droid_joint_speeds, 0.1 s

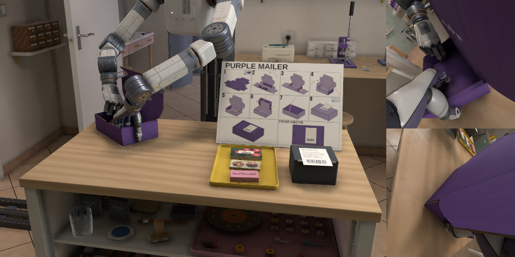R joints 41 17 -66 82 47 -55 -36, 534 21 26, 27 -16 -95, 10 99 -13, 8, tips 16 39 124, 23 62 124, 6 61 123, -10 44 55, -22 42 51. L joints 60 33 -85 54 116 -63 -89, 563 200 18, -6 2 -100, 8 100 2, 63, tips 15 -7 124, 21 -83 126, 4 -89 124, -12 -82 122, -28 -83 109. Torso joints 797. Base. Camera 1350 1331 541, -65 -68 -34, -72 70 -1

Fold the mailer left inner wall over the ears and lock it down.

[-0.15, 0.03, 0.01, -0.17, 0.14, 0.18, -0.13, 1.00, 0.000, 0.000, 0.000, 0.000, 0.000, 0.000, 0.000, 0.000, 0.000, 0.000, 0.000, 0.000, 0.000, 0.000, 0.000, -0.01, -0.10, -0.17, -0.08, -0.20, -0.03, 0.17, 0.49, 0.000, 0.000, 0.000, 0.000, 0.000, 0.000, 0.000, 0.000, 0.000, 0.000, 0.000, 0.000, 0.000, 0.000, 0.000, 0.000, 0.000, 0.000, 0.00]
